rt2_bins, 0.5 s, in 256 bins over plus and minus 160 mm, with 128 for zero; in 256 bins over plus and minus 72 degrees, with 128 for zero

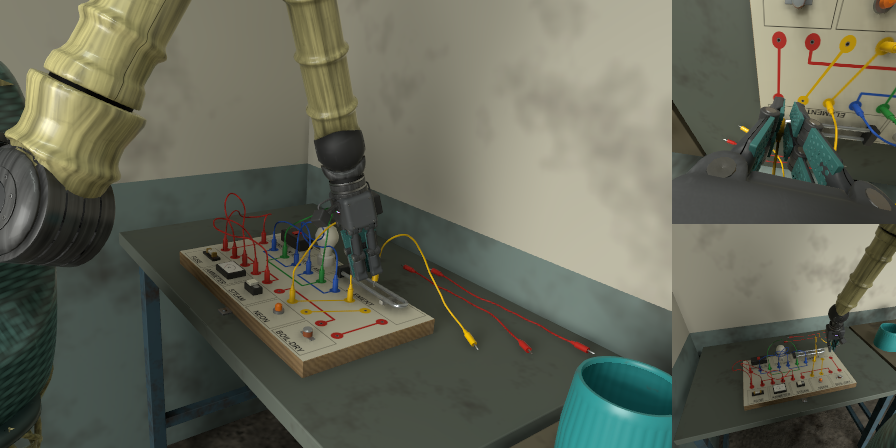R 559 -429 143, 15 -21 -97, 67 74 -6, 11. Base. Camera -362 -818 566, 85 42 -33, 46 -89 5

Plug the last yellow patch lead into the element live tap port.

0 140 148 95 124 117 117 255 128 128 128
